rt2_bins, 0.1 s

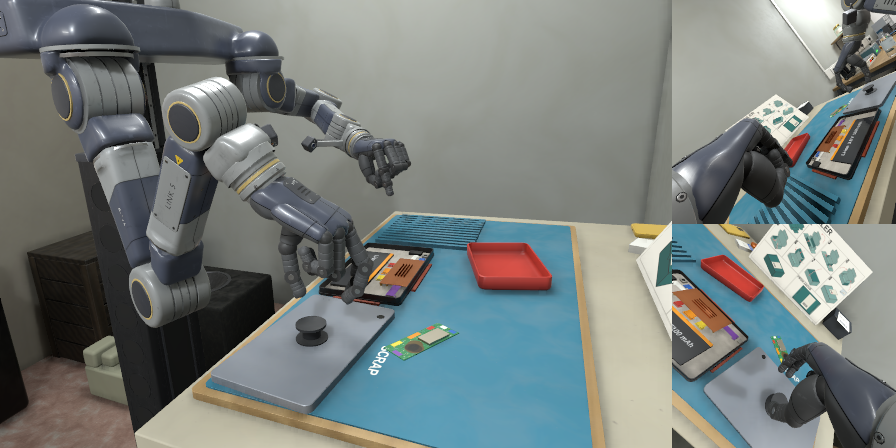R 455 -264 914, 1 1 -100, 98 19 1, 45, tips 15 17 124, 24 77 125, 6 77 125, -10 40 66, -22 39 60. L 419 106 950, 47 -40 -79, -60 51 -61, 0, tips 21 -44 80, 17 -48 124, 6 -44 75, -10 -40 66, -22 -39 60. Base. Camera 683 -716 1140, -40 87 -28, 91 40 -5

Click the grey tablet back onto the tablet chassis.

0 127 123 125 128 128 119 134 128 128 128 128 128 128 128 128 128 128 128 128 128 128 128 128 128 128 128 128 128 255 128 128 128 128 128 128 128 128 128 128 128 128 128 128 128 128 128 128
